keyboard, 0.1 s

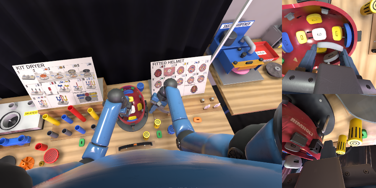R 65 834 335, -44 82 -36, 88 33 -33, 0. L -86 782 320, 13 99 11, -15 13 -98, 59. Base. Head -8 61. Camera 964, 0 88 48, 100 0 0

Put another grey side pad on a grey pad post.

L> d12 f12 w7 k2 e1 l5 x10
